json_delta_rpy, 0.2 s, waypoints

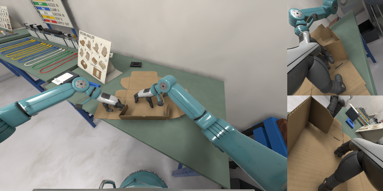R 529 -1 815, 2 2 -100, 38 92 2, 91, tips 15 -8 124, 21 98 126, 5 97 124. L 465 155 828, -7 -17 -98, 1 98 -17, 21, tips 16 -21 107, 17 -72 107, 6 -43 74. Base. Head 0 49. Camera 168 0 1302, 66 0 -75, 0 -100 0

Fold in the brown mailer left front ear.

{"right": {"position": {"x": -1.8, "y": -2.9, "z": -13.4}, "rotation": {"roll": -1.1, "pitch": 0.9, "yaw": 0.7}, "grip": 0.79, "thumb": {"thumb_x": 0.0, "thumb_y": 7.0, "thumb_z": 1.0}, "index": {"index_x": 0.0, "index_y": -3.0, "index_z": 0.0}, "middle": {"middle_x": -1.0, "middle_y": 0.0, "middle_z": 1.0}}, "left": {"position": {"x": -5.8, "y": -33.0, "z": -2.9}, "rotation": {"roll": 0.0, "pitch": 3.0, "yaw": -0.5}, "grip": 0.23, "thumb": {"thumb_x": 0.1, "thumb_y": -0.7, "thumb_z": -0.9}, "index": {"index_x": 0.0, "index_y": -0.4, "index_z": -0.2}, "middle": {"middle_x": 0.0, "middle_y": -0.1, "middle_z": 0.5}}, "base": {"forward": -0.1, "left": 0.1, "turn_left": 0.0}}
